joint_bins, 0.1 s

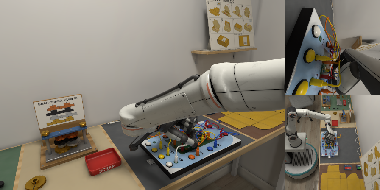R joints -15 8 112 -99 105 26, 495 -133 47, -48 -68 -56, 76 -64 12, 0, tips 24 54 155, 26 78 158, 9 63 90, -14 61 80, -31 59 73. Torso joints 296. Base. Camera 90 313 419, 84 -44 -31, -48 -88 -3

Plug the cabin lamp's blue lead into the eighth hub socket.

128 129 128 128 128 129 0 128 128 128 128 128 128 128 129 127 128 128 128 128 128 128 128 128 128 128
